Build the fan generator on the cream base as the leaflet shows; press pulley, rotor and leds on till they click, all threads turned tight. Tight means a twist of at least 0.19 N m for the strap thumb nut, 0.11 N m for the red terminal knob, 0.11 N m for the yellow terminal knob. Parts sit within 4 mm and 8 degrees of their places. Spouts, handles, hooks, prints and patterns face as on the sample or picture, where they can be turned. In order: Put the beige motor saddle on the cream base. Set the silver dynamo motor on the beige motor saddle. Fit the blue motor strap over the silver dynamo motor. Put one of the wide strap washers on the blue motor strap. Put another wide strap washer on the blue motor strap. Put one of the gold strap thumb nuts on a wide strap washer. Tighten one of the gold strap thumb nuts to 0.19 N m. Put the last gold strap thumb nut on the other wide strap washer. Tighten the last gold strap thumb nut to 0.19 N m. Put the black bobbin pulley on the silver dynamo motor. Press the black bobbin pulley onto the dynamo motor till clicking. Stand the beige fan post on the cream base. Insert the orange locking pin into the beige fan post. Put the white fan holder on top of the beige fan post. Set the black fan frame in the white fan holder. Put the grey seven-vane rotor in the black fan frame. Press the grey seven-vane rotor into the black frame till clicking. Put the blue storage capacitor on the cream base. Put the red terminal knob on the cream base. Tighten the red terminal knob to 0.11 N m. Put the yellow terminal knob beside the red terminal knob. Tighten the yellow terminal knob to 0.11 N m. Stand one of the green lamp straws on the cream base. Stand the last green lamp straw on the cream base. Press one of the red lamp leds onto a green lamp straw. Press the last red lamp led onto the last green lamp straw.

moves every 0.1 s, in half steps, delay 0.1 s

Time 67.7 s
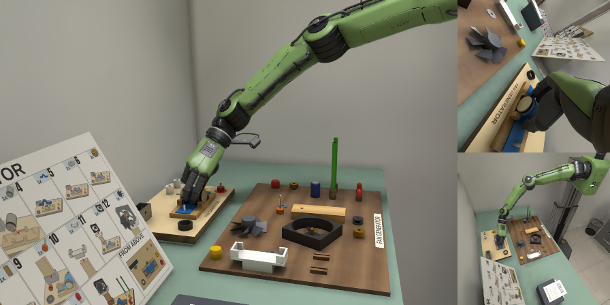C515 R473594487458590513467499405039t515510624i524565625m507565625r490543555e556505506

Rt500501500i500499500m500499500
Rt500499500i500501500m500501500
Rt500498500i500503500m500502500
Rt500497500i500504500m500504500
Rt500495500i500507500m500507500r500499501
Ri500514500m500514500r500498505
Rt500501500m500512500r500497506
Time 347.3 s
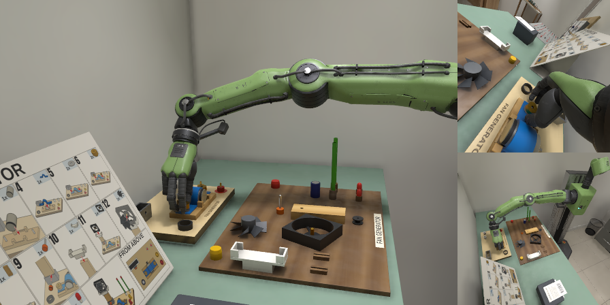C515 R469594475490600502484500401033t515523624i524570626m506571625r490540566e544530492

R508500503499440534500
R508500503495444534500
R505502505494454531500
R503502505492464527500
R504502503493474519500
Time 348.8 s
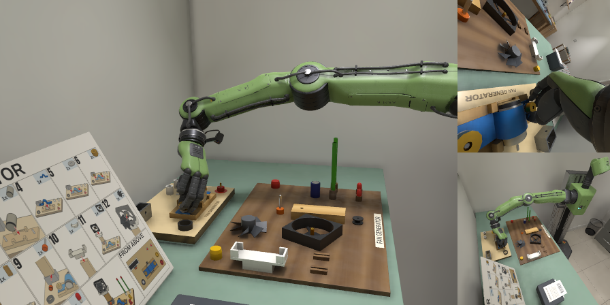C515 R469594475464593489531500405020t515529624i524567625m506562625r490540566e544531494

R497498495505550466500t502514496i499494499r500500497
R497496495503558466500t503515496m500494498r500500497
R494498497499560465500t503517494i499494498m499493497e497494492
R494498497495562467500t504519494i499493498m499492497r500500497
R494498499491564466500t504521492i499492497m499491496r500501497
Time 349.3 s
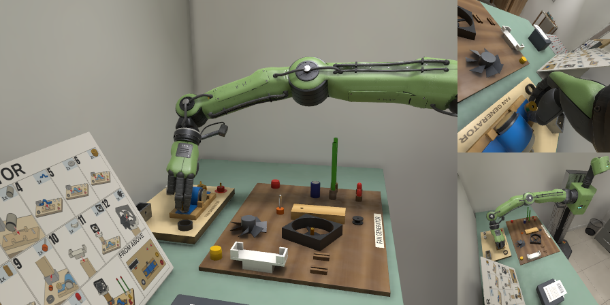C515 R469594475493600501478499402016t514532624i523564625m506561624r490540561e544530492

R494498501488564468500t505522492i499491497m500490496
R496498501484562468500i499490497r500501497
R498498502480560469500m500491497
R497500504476558470500
R497500504473552474500m500492497r500501499
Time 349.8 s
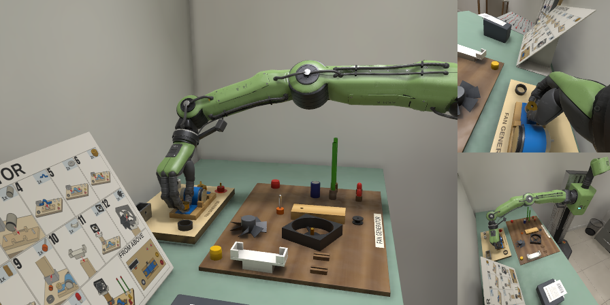C515 R469594476516598486434500425015t514532624i523563625m506560624r490541557e544532494

R499502504475544478500
R500502502478532483500
R500502500482524487500
hold
R500500498496504497500
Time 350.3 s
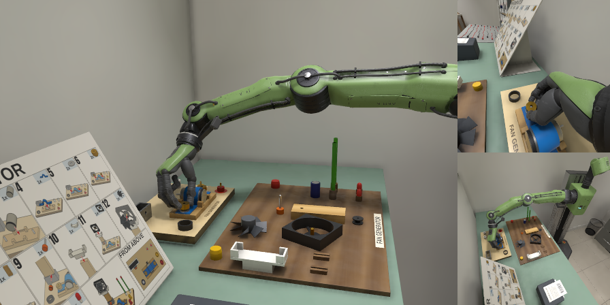C515 R469594476523589461414500449015t515531624i523563625m506559623r490542556e546535499

hold
Rt504523491m500494498r500501500
Rt503518494i499493498m500495499
R500500498t501506499i500498500m500498500r500500499
Rt500499500i500501500m500501500r500499500
R500500498502498500500t500498500i500502500m500502500
R502500498502496502500t500497500i500503500m500503500
R502498498505492505500t500497500i500504500m500504500
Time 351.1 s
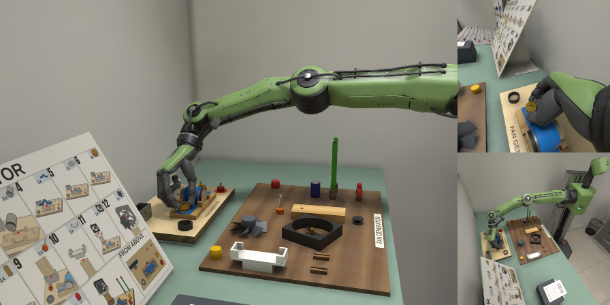C515 R468594476523590462414501449020t514528624i523565625m506562624r490542556e546535498

R501498496511486508500t501494500i500504500m500508501r500499504
R501498494516476512500t501496500r500499505
R501498492522468517500r500500506
R503498492525456524500i500501500m500502501r500499506
R503496492526446528500
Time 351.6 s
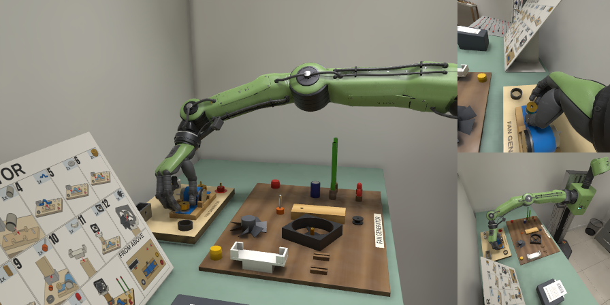C515 R468594475518597482429500430031t515523624i523569625m506570625r490541563e544532494

R507498495524438532500r500499503
R507498495520434533500
R508500497514434532500
R506498497512436532500
R506500499507436533500
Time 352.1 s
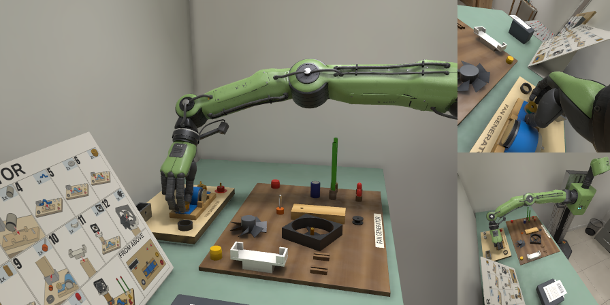C515 R469594475493600501478500402031t515523624i523570625m506570625r490540566e544530492

R508500501503438535500
R508502503497442534500
R508500503495444534500
R506502503494454531500
R504502503494464525500
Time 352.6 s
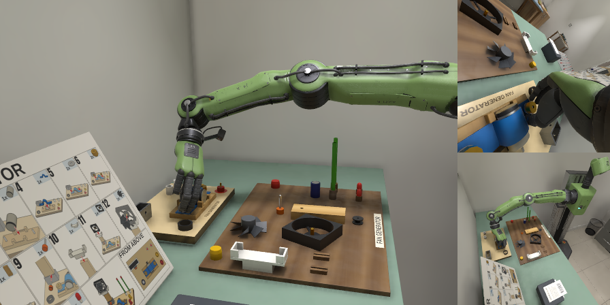C515 R469594475465593490528500404031t515523624i523570625m506570625r490540566e545531495

R504502503493474519500
R504500503494482515500t500504500i501497500m500496500
Rt500505500m500495500
Ri500497500m500495500
Rt500504500i500496500m500495500
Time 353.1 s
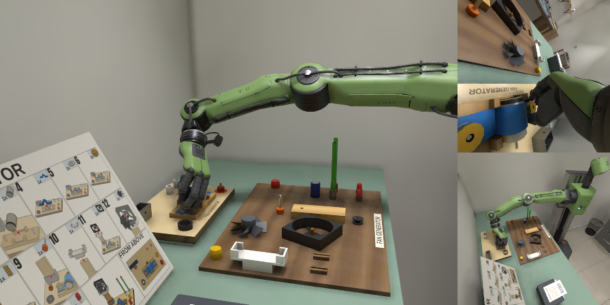C515 R470594475457588481541500409024t515528624i524568625m506566625r490540566e545533497

R500500500500502498500t500504500m500495500
R500500500503506494500t500499500i500496500m500495500
R498498498503510490500i500496500m500499500
R498498498506516487500i500498500
R496498497506524483500t501512497i499496499m500494497r500500499
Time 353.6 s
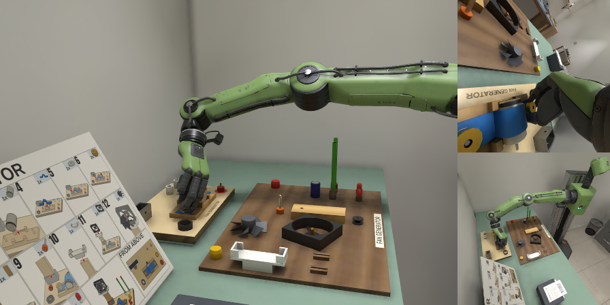C515 R470594475461591486535500406021t515527624i524563625m506562626r490540566e545532496

R496498497507532479500t502522493i498492497m500489495r500500497
R496498497505536477500t501515496i499495498m500492497
R496498497503534478500t501516496i499493498m500491497r500500497
R498498498503530482500t502519494i499491497m499490496r500500497
R500498498502518488500t502521493
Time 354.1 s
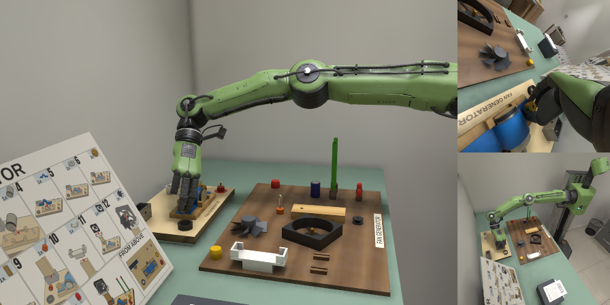C515 R469594475477597498507500400016t515530624i524563625m506561625r490540562e544530493

Rt502522492i498490496m499489495r500501497
Rt503525491i498488496m500488495r500501497
Rt503527490m500487494
R500498500500502500500i498487495r500501498
R500500500499514492500t504530488i498486495m499486494r500501498
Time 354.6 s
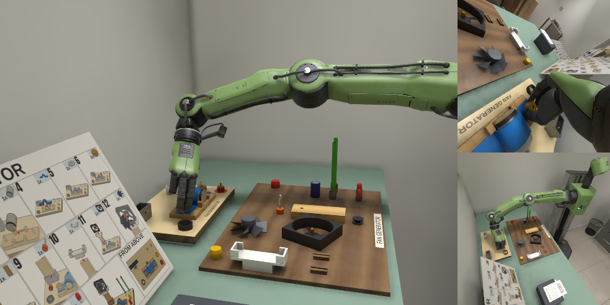C515 R469594475479598499503500400015t515531624i524562625m506560625r490541558e544530492

R498500498500528486500
R496500497499538480500r500501499
R496500499497542477500
R498500500495540479500
R498500500496532483500
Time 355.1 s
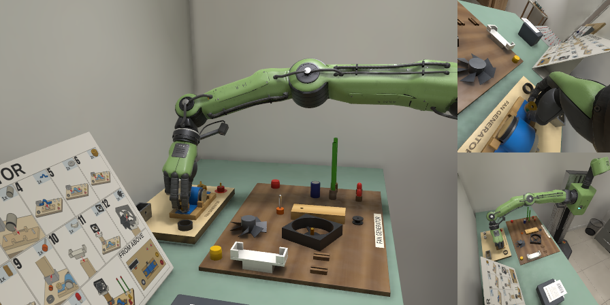C515 R469594475496600501473500404015t515531624i524562625m506559624r490543556e544530492

R500500500497518492500
hold
hold
R500500500497514492500
R498500500494530485500
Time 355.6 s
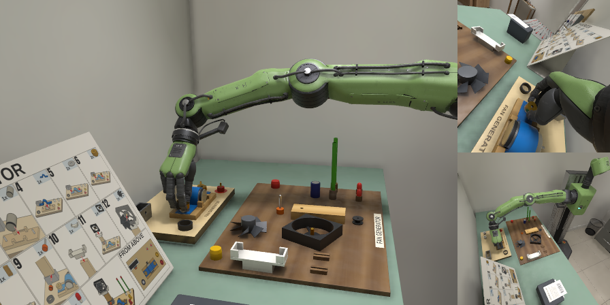C515 R469594475503600499459500409015t515531624i524562625m506559624r490543556e544530492

R498500502489540480500
R498500502487542478500
R498500502487538480500
R498500502488530484500
R500500500493518491500
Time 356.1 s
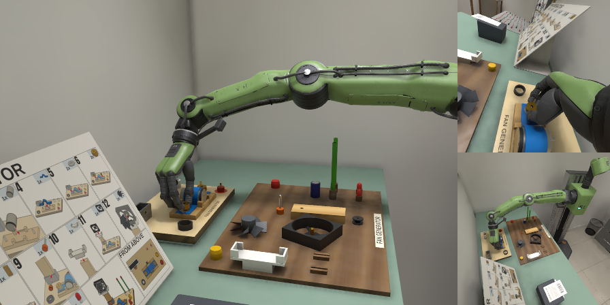C515 R468594476516598486434500425014t514531624i524561625m506559624r490543556e544531494

Rt505530487m500489496
hold
hold
R500500500493512495500
R500500502488524488500
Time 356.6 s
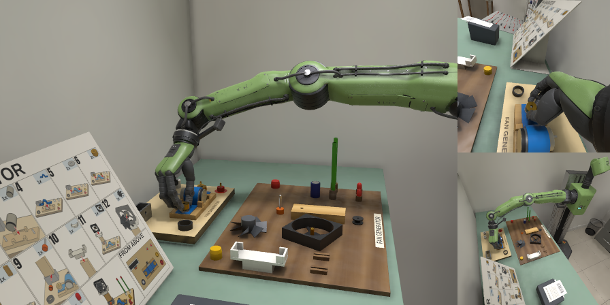C515 R468594476517597483430500429014t514531624i524562625m506559624r490543556e544532494

R499502504482530485500
R499502504480530483500
R501502504480528485500
R500502502484522488500
R500502500489514492500
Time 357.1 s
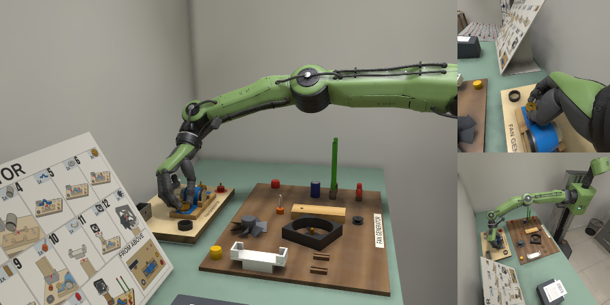C515 R468594476523590463415500448014t514531624i525562625m506559624r490543556e546534498

hold
hold
R500500498500498500500t505523492i497489496m500491497
Rt502508498i499496499m500497499
R500500498502498500500t500499500i500501500m500501500
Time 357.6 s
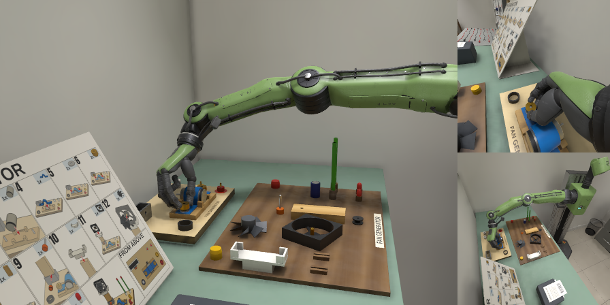C515 R468594476523589461414500449016t513530624i524562625m506560624r490543556e546535499

R502500498502498500500t500498500i501502500m500502500
R503500496506492503500t500498500i500503500m500503500
R501500496511486508500t500497500i500504500m500504500
R501500494518476513500t501493500i500507500m500508500r500498504
R501498494522468517500t502495500i500505500m500507501r500497506
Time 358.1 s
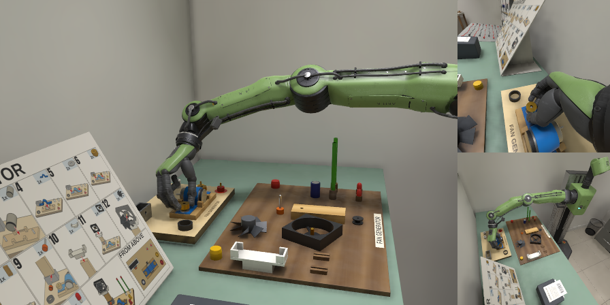C515 R469594476522593471419500441026t513526624i525567625m506565624r490542557e545533497

R503496492523456523500i499503500r500497507
R503496492524444528500t501500500r500499506
R507498493524438532500
R507498495520434533500
R506500497516436532500r500500501
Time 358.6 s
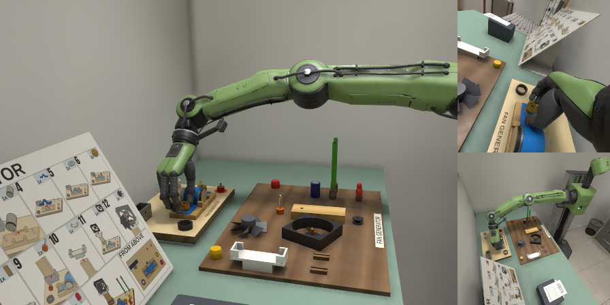C515 R469594475504600497456499410032t515523624i524570625m506570625r490540565e544530492

R506500499512440532500
R506500499506448527500
R506500499503458523500
R504500501502468516500
R504500501500476512500t500504500i500496500m500496500
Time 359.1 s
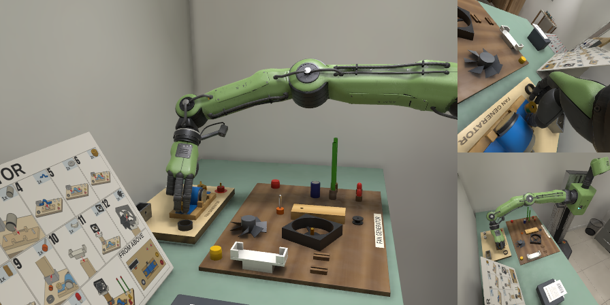C515 R469594475482598500498500400032t515523624i524570625m506570625r490540566e544530492

Rm500495500
Rt500504500i500496500m500495500
Rt500504500i500496500m500495500
R500498500500502500500i500496500m500495500
Rt500503500i500496500m500495500
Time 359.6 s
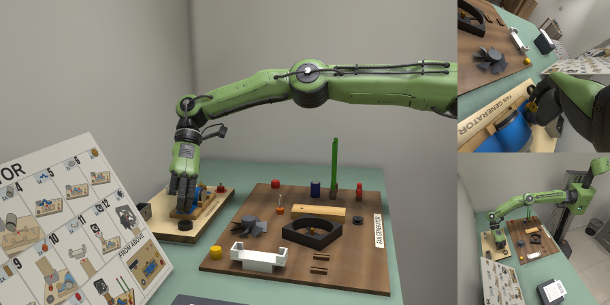C515 R469594475479598499503500400020t515529624i524564625m506563626r490540566e544530492

Rt500499500i500500501m500494500
Rt502518494i499491497m500491496r500501499
R500500500t505537483i497481492m499483490r500500497
Rt505541479i497479491m499481488
Rt504536483i497482493m499484491r500500497
Rt505537482i497481492m498483491r500500497
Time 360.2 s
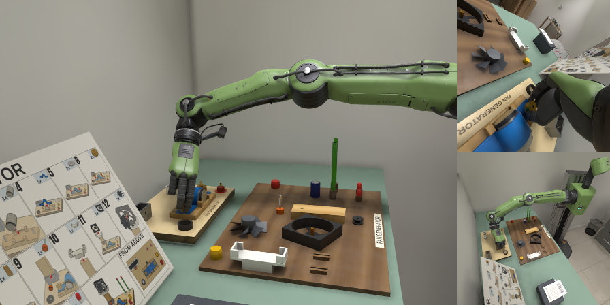C515 R469594475479598499503500400014t515531624i524562625m509560625r490540563e544530492

Rt506542478i496479491m496480489
R502498498500504498500t507545473i495476489m498478487r500501497
R500498498501512494500t508546473i495475489m499477487r500501497
R501498496499516490500t508548470m497476486
R499496496499518490500i490483492m499475485r500501498
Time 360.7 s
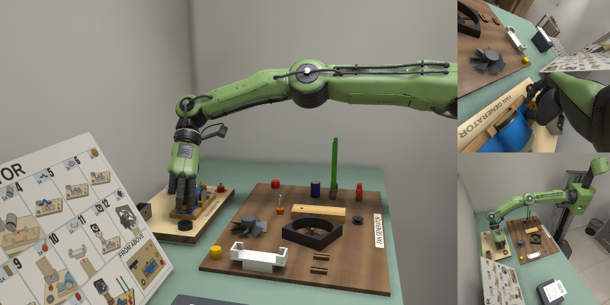C515 R469594475483599500496500400012t513532623i526559624m505560625r490541558e544530492

R497496495499520490500t510547471i494479490r500501498
R495498495499520490500
R495496495499520490500
R494498497499520490500i499474488m501477486r500501499
R496498497497520490500
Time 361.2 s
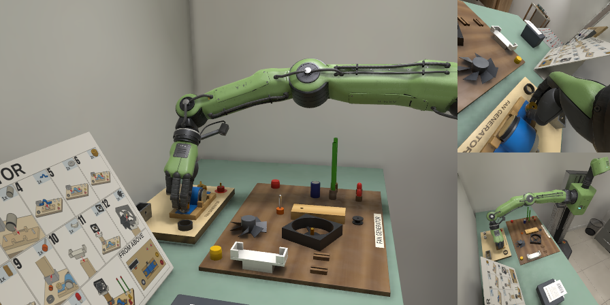C515 R469594475493600501479500402013t517532624i518563625m504557624r490542556e544530492

R498498498497520490500t505548470i502472487m500480487
R500498498497520490500
R500498498497520490500
R501498496497516492500
hold
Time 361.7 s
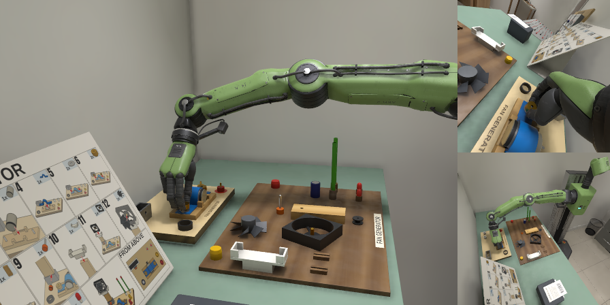C515 R469594475501600500463500407014t515531624i521562625m507559624r490543555e544530492

hold
Ri498474488
hold
R502498498498506498500
R502498498497516492500
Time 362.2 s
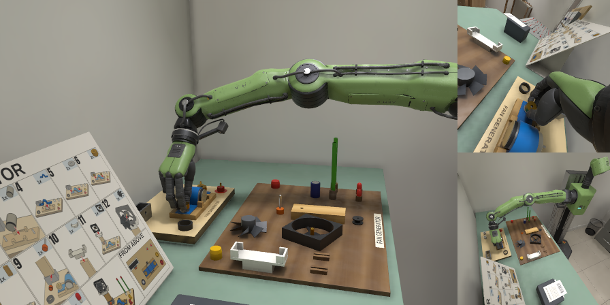C515 R468594475502600499461500408013t515532624i525562625m507558624r490543555e544530492

R500498500494524487500
R500498500492526487500
R500498500492528487500
R500498500492528485500
R500500500493522489500
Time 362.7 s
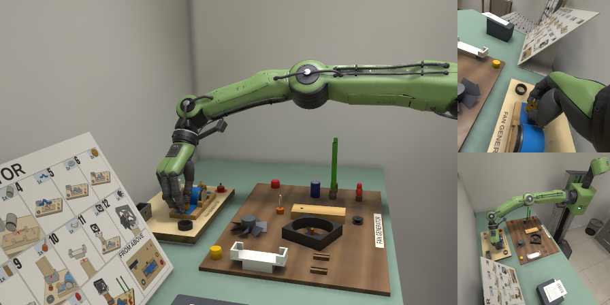C515 R468594475512599491441500420012t511532623i526560625m507560624r490543555e544531493

R500500500495510495500
hold
Rt514546471m497476487
R500498498
Rt508526489i496488495m498487494
R502498498502498500500t499500500i500499500m501500500
R502498498502496500500t499499500i500501500m501502500
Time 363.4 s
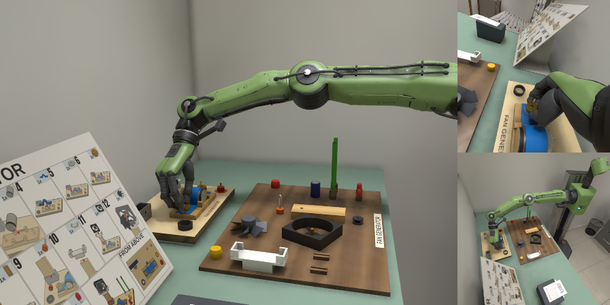C515 R468594475514598488437500422013t510532623i526560625m506560624r490543555e544531493

R502498498502496502500t500498500i501502500m501503500
R502500498501492504500t500498500i500504500m500503500
R502500498505484507500t502493500i500508500m500508500r500499503
R505498497509474511500t504492500i499507500r500498506
R505498497510464518500t504495501i498505500m499505501r500497507
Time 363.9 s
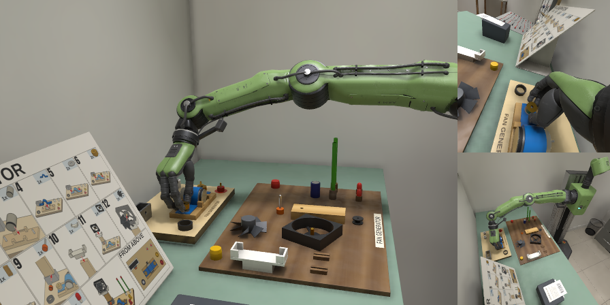C515 R469594475511599493445500417026t510526623i526567625m507567624r490542557e544530492

R505500497511454524500t503499501m499502501r500498506
R506500497510446528500t502501501r500500505
R506500499508444527500
R506498499505452525500
R504500501503460521500r500500501
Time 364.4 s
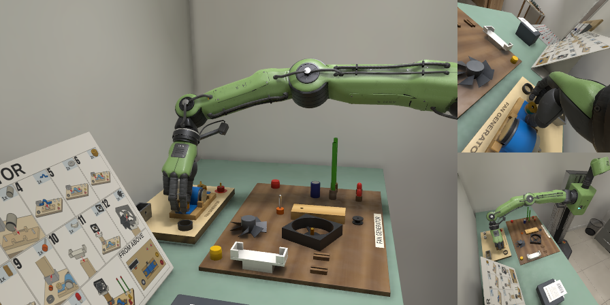C515 R469594475489599501485500401032t514523624i524570625m506570625r490541565e544530492

R504500501502470516500
R502500500501482510500t501506500i499496500m500495500
R502500498499492504500
Ri500496500m500495500
R500498500500502500500t500500499i500496500m500495500
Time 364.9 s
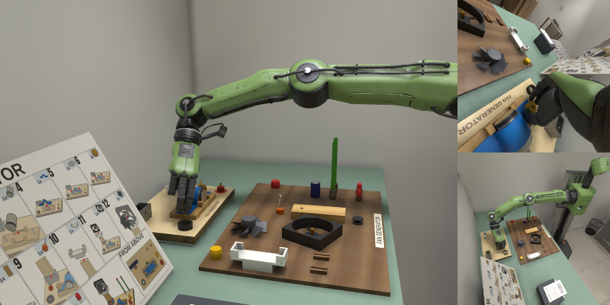C515 R469594475479598499504500400024t515527625i523567625m506566625r490540566e544530492

R500498500t500500499i500496500m500495500
Ri500496500m500495500
Rt500499500i500495500m500499499
Ri500495500
Rt501510498i499496499m500494498r500500499
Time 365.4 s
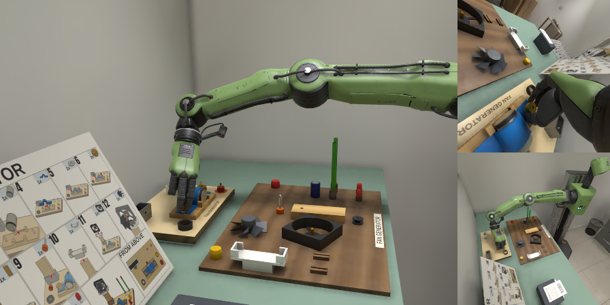C515 R469594475479598499503500400021t515526624i524562626m506562625r490540566e544530492

Rt503529490i497487494m499485493r500500497
R500500500500500500500t503533487i497485493m499483492
R500500500500504498500t504535484i497482492m499482491r500500497
R500498498499512494500r500500497
R498498498499518490500t503534485
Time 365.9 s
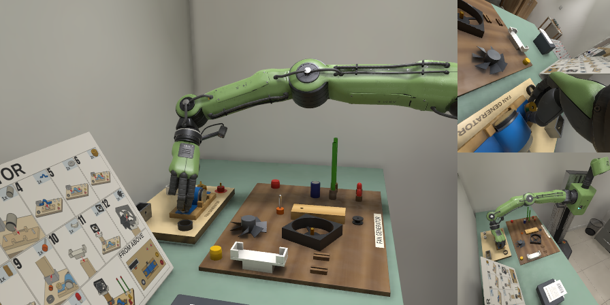C515 R469594475480598500501500400016t516529624i523560625m509560625r490540563e544530492

R500498498500520488500i498483493r500500497
R500500500499518490500i497484493r500501497
R500500500499518490500t505537482i497484493m495480489
R500500500499520490500t506542478i496482492m494478488r500501497
R498498500497520490500t507537482i497484493m497480489
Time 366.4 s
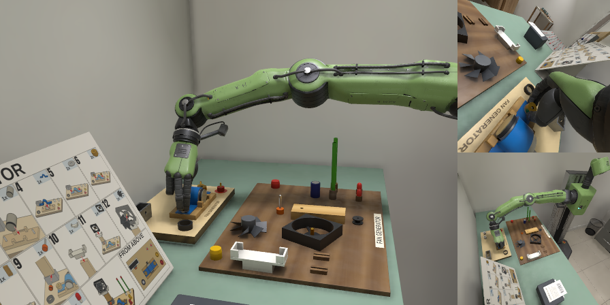C515 R469594475490600502484500401014t513530623i524559624m505559624r490541558e543530492

R498498498497520490500t508540479i496481491m501482490r500501498
R498498498497518492500t509542477i495479491m500480489
R498498498497518492500t511545473i495477488m501478487r500501499
R498498500497520490500i495477489
R498498500497516492500i496476488
